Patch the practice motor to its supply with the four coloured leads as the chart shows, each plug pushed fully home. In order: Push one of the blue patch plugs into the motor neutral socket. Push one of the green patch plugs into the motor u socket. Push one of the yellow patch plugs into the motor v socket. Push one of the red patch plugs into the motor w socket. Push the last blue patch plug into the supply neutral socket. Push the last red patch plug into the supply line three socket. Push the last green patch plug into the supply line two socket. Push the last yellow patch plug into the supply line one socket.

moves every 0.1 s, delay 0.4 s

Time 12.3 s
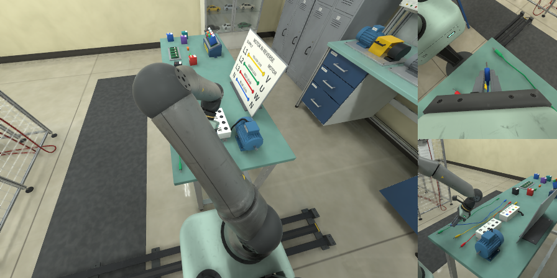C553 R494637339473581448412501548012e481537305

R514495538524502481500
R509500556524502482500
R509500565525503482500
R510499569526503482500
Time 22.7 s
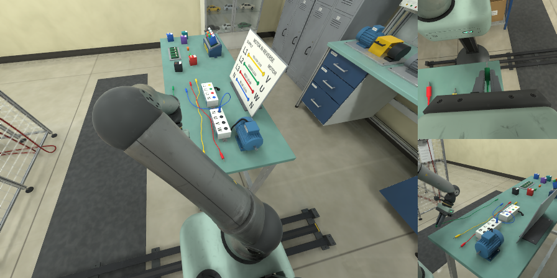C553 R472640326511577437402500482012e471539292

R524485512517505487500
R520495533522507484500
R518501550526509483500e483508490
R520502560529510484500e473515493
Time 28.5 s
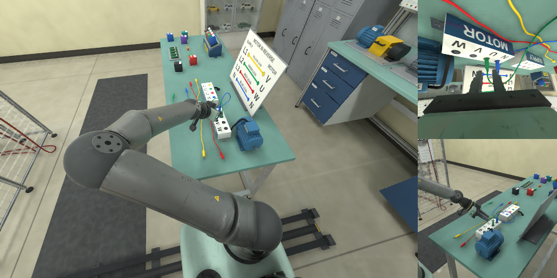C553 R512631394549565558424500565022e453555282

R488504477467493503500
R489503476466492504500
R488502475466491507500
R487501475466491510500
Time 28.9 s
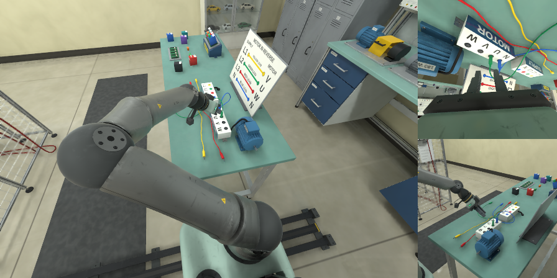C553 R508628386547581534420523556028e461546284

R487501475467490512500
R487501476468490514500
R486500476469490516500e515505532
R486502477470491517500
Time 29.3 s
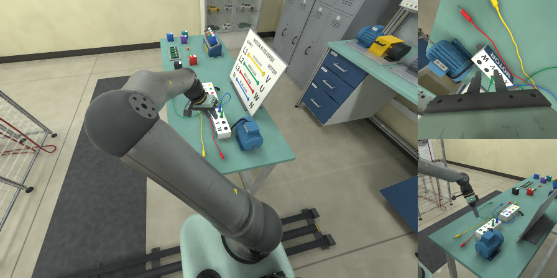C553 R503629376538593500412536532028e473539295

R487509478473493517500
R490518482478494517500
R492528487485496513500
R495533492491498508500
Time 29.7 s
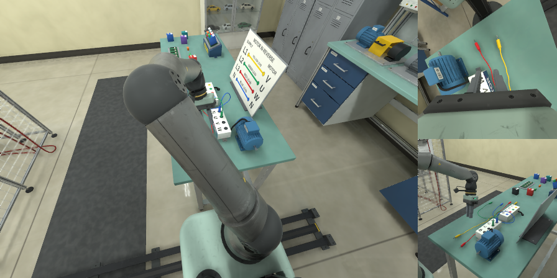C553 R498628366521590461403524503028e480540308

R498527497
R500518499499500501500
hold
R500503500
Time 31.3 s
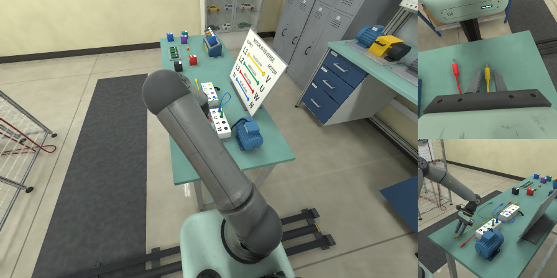C553 R494656347506577436400500491028e477550319

R500501500500501500472
hold
R500501500500500500500
hold
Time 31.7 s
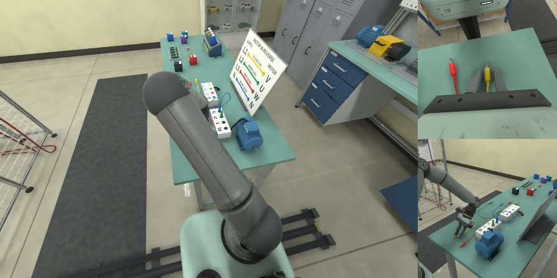C553 R494658347506577436400500491027e477551320

hold
hold
R500493500
R500483500e501491492
R499469498e504483485
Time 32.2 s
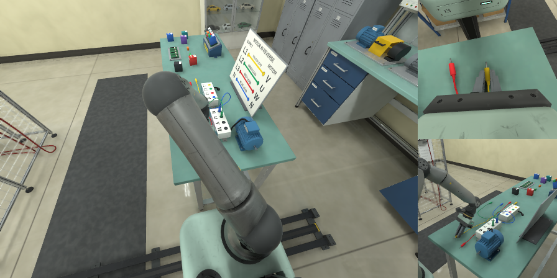C553 R494658347506577436400500491011e477551320

R497460495e509477480
R493465484
R487475472
R481481460500500499500
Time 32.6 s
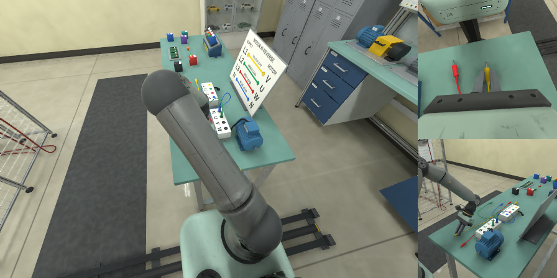C553 R494650347505577436400500491011e478547316

R479481455502501498500
R484478465506502493500
R493477482511504488500e514478459
R506486507517507484500e507488470
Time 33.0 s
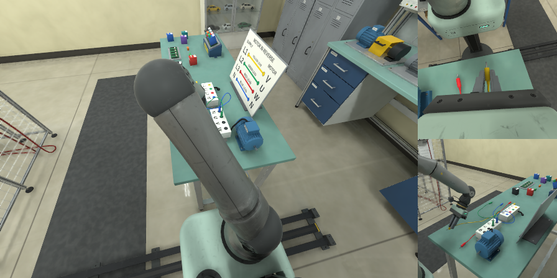C553 R487637333506577437400501492011e482536303

R517496529523508481500
R525501545526510480500
R529501553528511481500
R532501557530511483500e477512495
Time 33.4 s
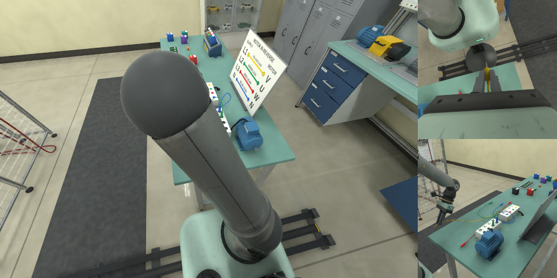C553 R486630330518587453402522502011e487526286

R531501557532510485500e472516494
R531499557533510487500
R531498558534510489500
R530498557535510492500
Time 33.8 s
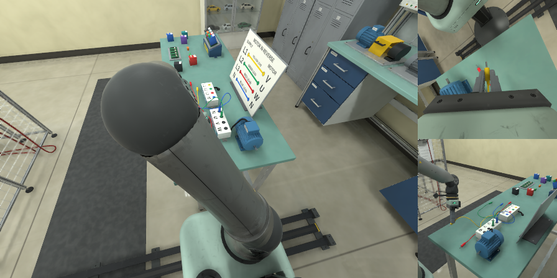C553 R499630352538592487414540532011e481529283

R528498553535509494500
R524501545533507496500
R518505534530505497500
R511515521523503499500
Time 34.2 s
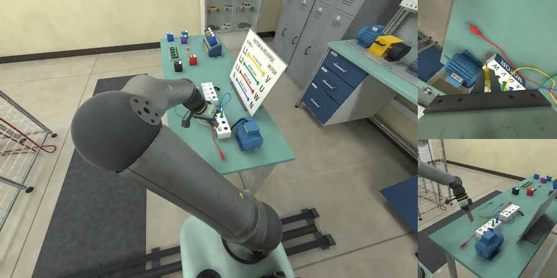C553 R511629374550584519426531559011e468538283

R505523511515501500500
R503522504507501500500
R501515501
R500508500
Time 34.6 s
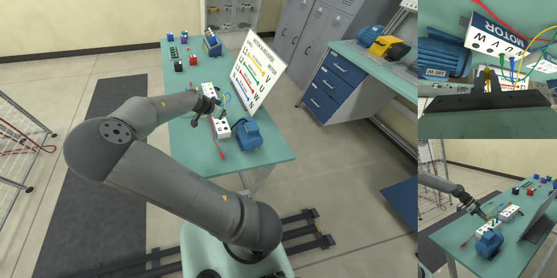C553 R519632389556567548432505574012e456552285

R500503500
hold
hold
R500503500
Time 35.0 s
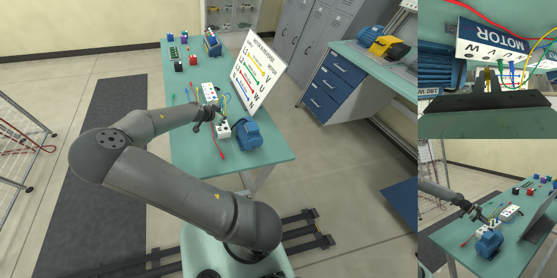C553 R519639390557564551433500574012e452559287

R500505499
R500506499
R500506500
hold
hold
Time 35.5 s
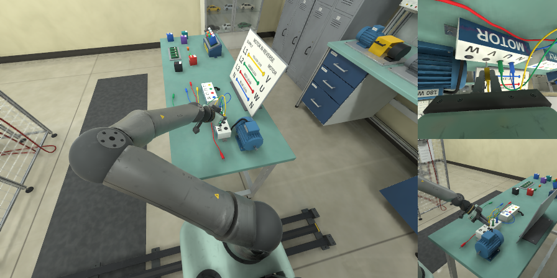C553 R519640390557564551433500574012e452559288

hold
R500505500
R500510500
R500512500
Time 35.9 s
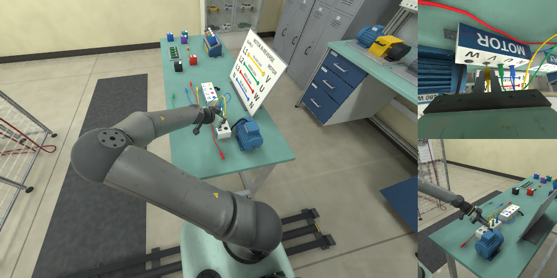C553 R519642390557564551433500574011e451560288

R500511500500500500500
R500512500
R500509500
hold
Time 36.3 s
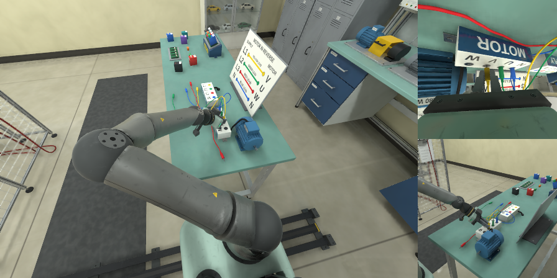C553 R519644390557564552433500574011e450562289

hold
R500504500
R500500500
hold
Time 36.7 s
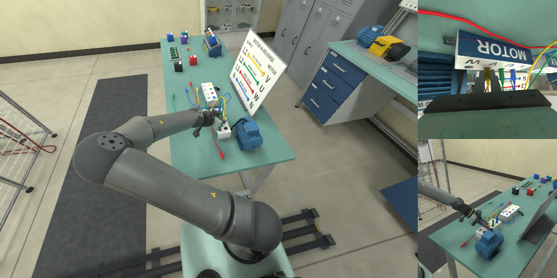C553 R519645390558562552433500574012e449564289

hold
R500499500500500500510
hold
hold
hold
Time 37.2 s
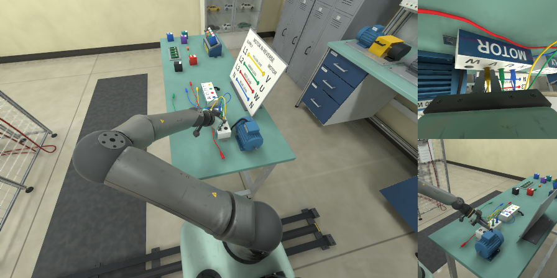C553 R519645390557564552433500574012e450562289

hold
hold
R496496496
R491490492
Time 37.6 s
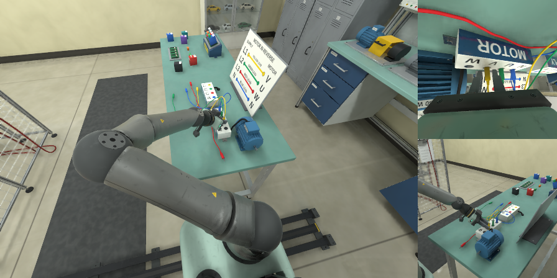C553 R519644390557564552433500574022e450562289

R487481488
R487474488499500500500
R492468491498500500500
R497468494496499500500
R501479493490498500500
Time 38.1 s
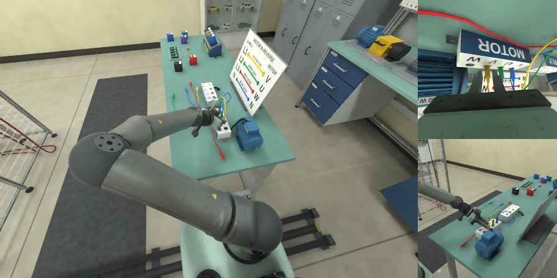C553 R516640387557564552433500574022e450560283

R502492489482497500506
R502501486474496500500
R502503483469494502500
R502503482466491505500
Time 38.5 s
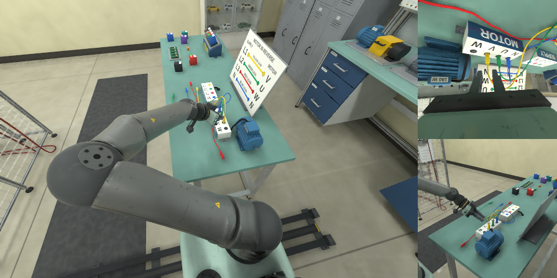C553 R514628383556568547432506573022e455551277

R502503480465490507500
R501502480466490509500e533485531
R500501481467489511500e528492531
R500501480468489514500e526496532
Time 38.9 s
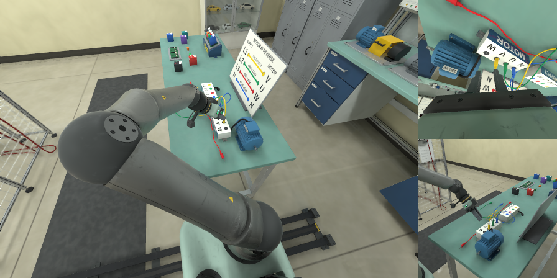C553 R515628376550585518424532557028e470537286

R500501480469489516500e522500532
R500500481470489519500e520504532
R500502482472490520500
R500509483475491520500
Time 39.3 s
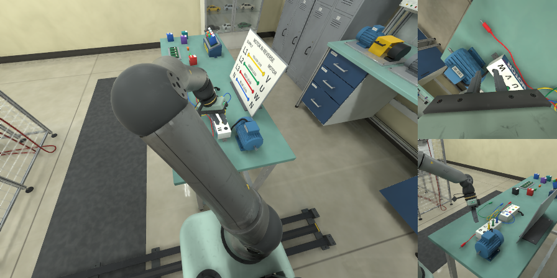C553 R515629368538591486413540528028e484533299

R499518485479493518500
R499527490486495514500
R499533494492498509500
R500528497496499504500
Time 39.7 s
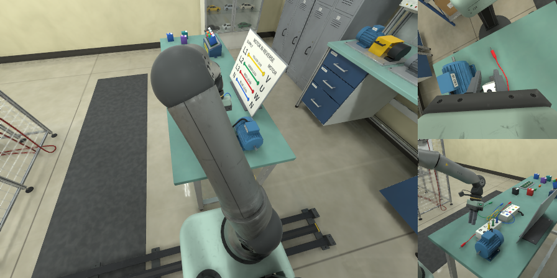C553 R515630359515584448401516497028e492535312

R501518499
R500508500
hold
hold
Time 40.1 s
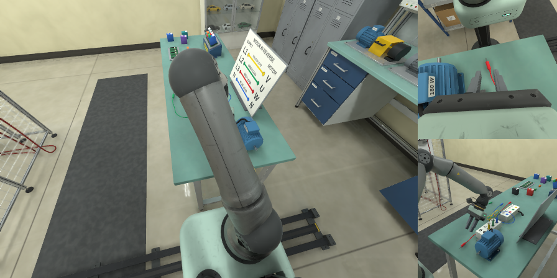C553 R515641356506577436400500491028e493543323

hold
R501503494500497500500
R502507487500493500500
R502516479500488500500e489498491
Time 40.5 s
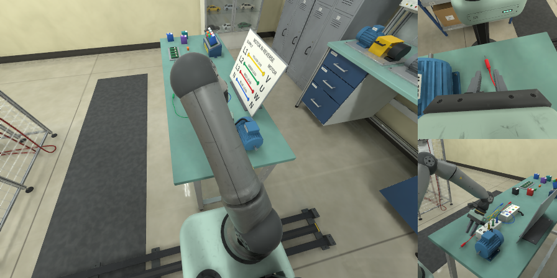C553 R515644356506577436400500490028e492544324

R502524476500485500500
R502525480500488500500
R502521489500493500500
R500514496
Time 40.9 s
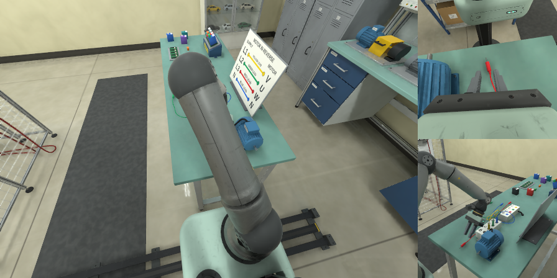C553 R515648350513577437402500480028e490543322

R499507499
R500503500
hold
R500500500500500500472
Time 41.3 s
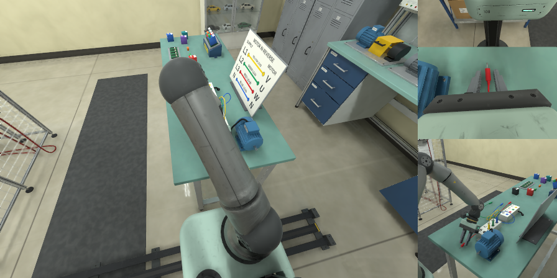C553 R516657345520577439405500468028e487545322

hold
hold
hold
hold
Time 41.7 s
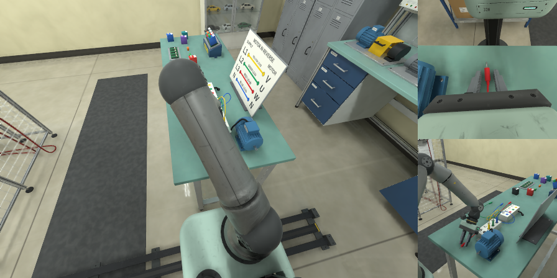C553 R516658345520577439405500468013e486546322

hold
R500493500
R500483500
R499470499
R497461496
R490465486e506478472
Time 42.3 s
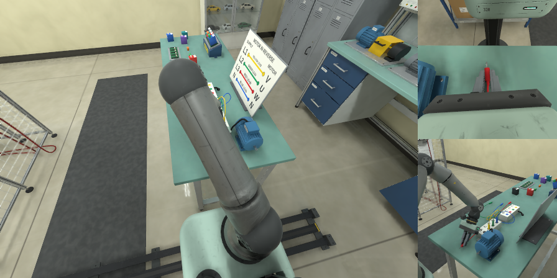C553 R516656345520577439405500469011e487545321

R482476476
R473487467
R469493461500500499500
R468487460503502496500
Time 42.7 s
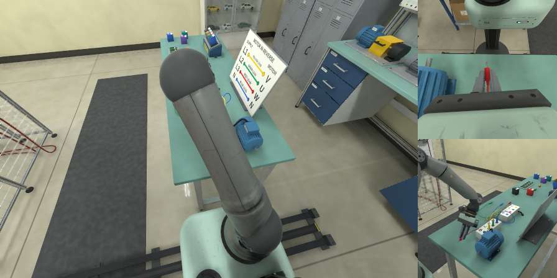C553 R512641340520577440405500469011e490536312

R471478465507504493500
R482478480514506489500
R493484498519508486500
R506492519523510484500
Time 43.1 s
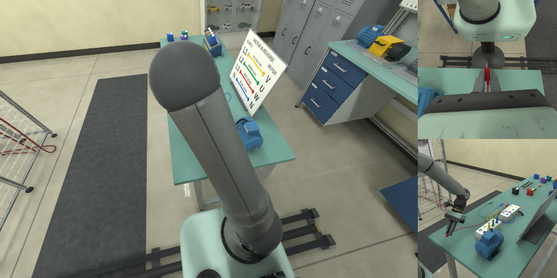C553 R501637326522578441405504469011e492527296

R515498535527512483500e497499488
R520501544529513484500
R522500548530513486500
R523500550531513489500
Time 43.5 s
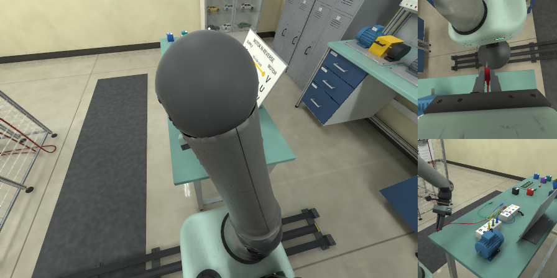C553 R497629325533586460406529485011e499520283

R522500550532512491500
R522499550533512493500
R522498550534512495500
R521498548534511497500e462519495
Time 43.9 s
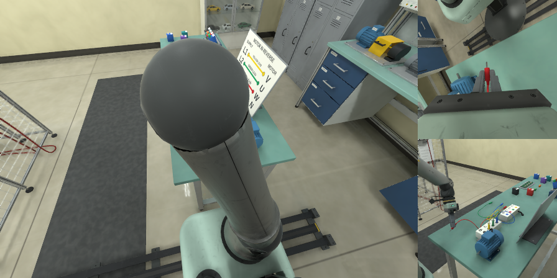C553 R506630344546588491415547522011e495522280

R520498545534509499500
R516501538532508501500
R512506529528507502500
R507516518521504502500
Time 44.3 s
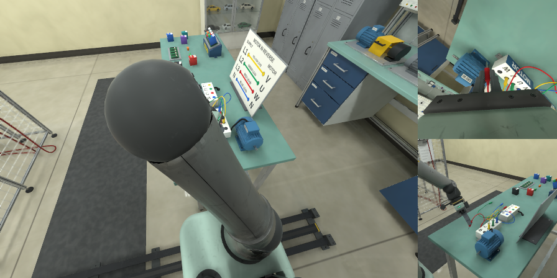C553 R517629368555579528427530561011e483528279

R504523509514502501500
R503521503507501501500
R501515501
R501508500
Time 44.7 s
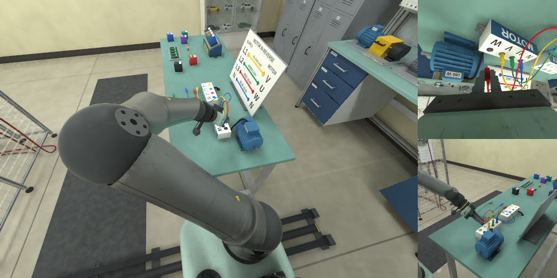C553 R521632378557567548432505573011e464542280

hold
hold
hold
R500502500
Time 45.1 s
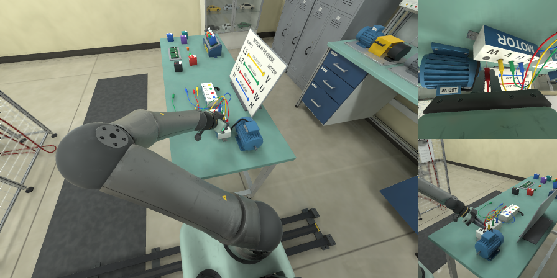C553 R522639379557564552433500574011e458549282

R500505500
R500507500
R500506500
hold
R500501500
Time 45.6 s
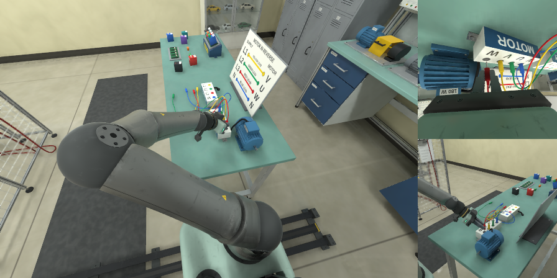C553 R522640379557564552433500574011e457550282

hold
hold
R500505500
R501510500
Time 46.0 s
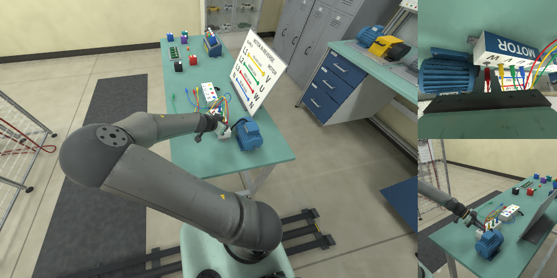C553 R522642379557564552433500574011e456551283

R500512500
R500511500
R500511500
R501508500
hold
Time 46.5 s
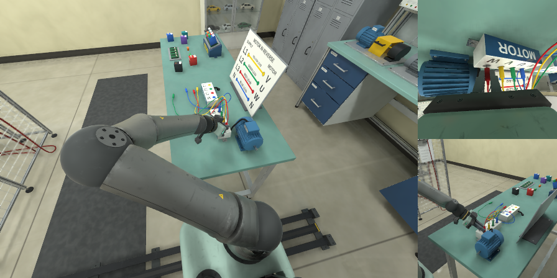C553 R522644380557563552433499574011e455553284

hold
R501503500
R501500500
R501499500
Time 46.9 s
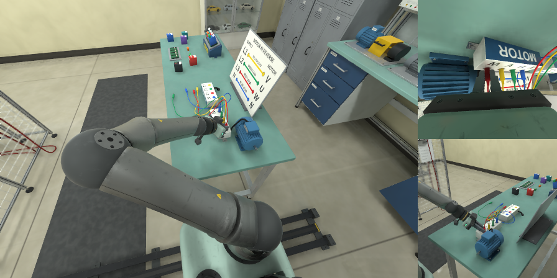C553 R522645380557563553433499574011e453555284

hold
hold
R500499500500500499510
hold
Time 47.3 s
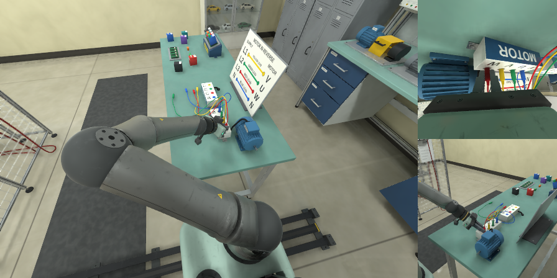C553 R522645379557564552433500574011e455553284

hold
R500500500
hold
hold
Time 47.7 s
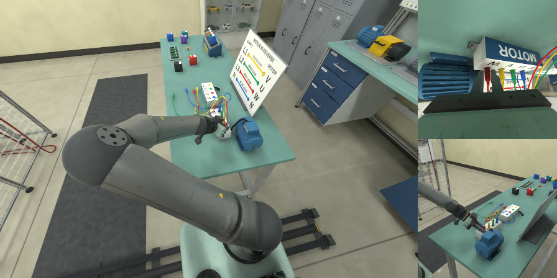C553 R522645379557564552433500574021e455553284

R496495496
R491489492
R488481488
R487473488
R490462494
R493454502501501501500
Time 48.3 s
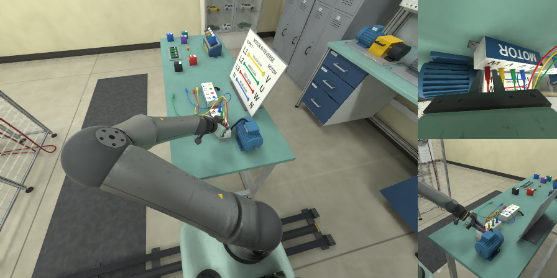C553 R521643378557564552433500574021e455552281

R492457514504504506500
R487466525508507512506
R479482539513511519500e512491521
R473494547516516526500e507497532
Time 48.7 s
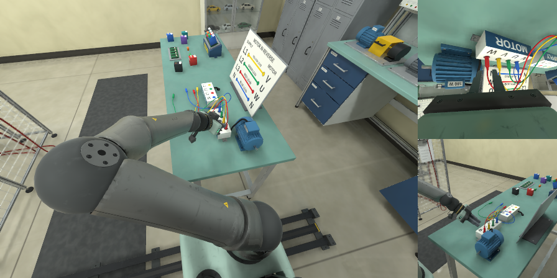C553 R516629375557564552433500574021e462542270

R470500552517519532500
R469501554517520535500
R469501554516522537500
R469501554514523538500
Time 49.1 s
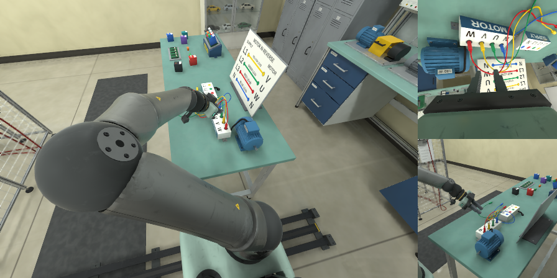C553 R507617390547569555451469581027e468537277

R468501554511523538500
R468501554509523539500
R468502554507524539500
R469502553505524539500
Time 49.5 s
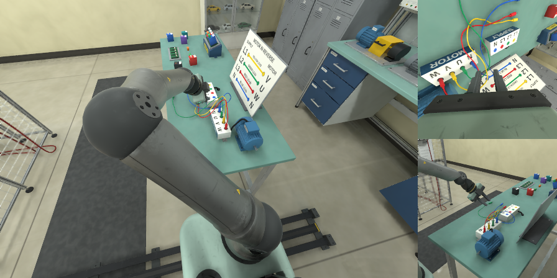C553 R495617411530575559498439579027e472540295

R468510553502524539500
R470518551499523538500
R473531545498520533500
R479541535497516526500
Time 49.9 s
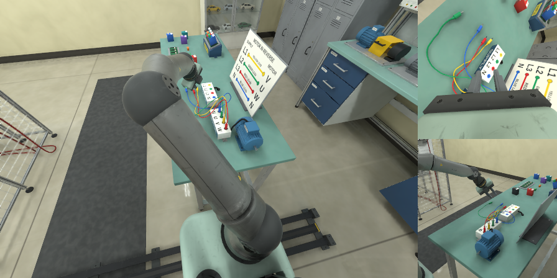C553 R482618435508578562559446560027e476547314

R487545523498510517500
R494542512499505509500
R497531504500502504500
R499520501
